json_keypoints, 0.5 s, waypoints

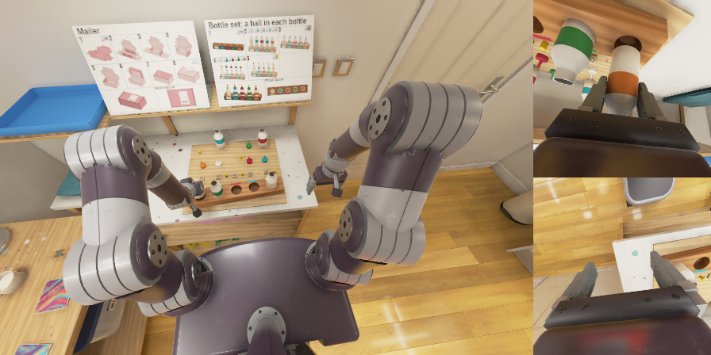R 319 -263 203, 0 0 -100, 0 100 0, 94. L 433 250 138, 64 10 -76, -16 99 0, 52. Base. Camera 10 -9 803, 54 -7 -84, -13 -99 0
{"right": {"points": [319.2, -263.0, 322.8, 318.9, -319.9, 202.7, 318.9, -205.9, 202.8]}, "left": {"points": [356.7, 238.0, 229.6, 427.8, 286.1, 138.3, 439.1, 214.8, 138.0]}, "base": [0.0, 0.0, 0.000]}

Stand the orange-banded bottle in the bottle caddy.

{"right": {"points": [319.6, -263.2, 322.6, 319.4, -320.0, 202.5, 319.4, -206.0, 202.7]}, "left": {"points": [356.1, 238.8, 227.1, 427.8, 281.3, 135.8, 437.7, 222.3, 135.7]}, "base": [-0.1, -0.1, 0.000]}
